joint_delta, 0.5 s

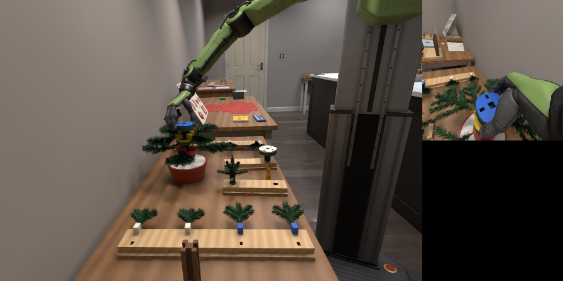R joints -44 68 54 35 101, 247 -632 941, 22 32 -92, 90 -44 6, 74, tips 15 1 124, 24 90 126, 6 90 125, -10 43 56. Torso joints 877. Base. Camera 975 -154 1170, -85 -42 -32, -43 90 -5

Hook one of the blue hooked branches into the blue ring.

R500501499502501513t500494500i500507500m500508500r500497509 B500500500
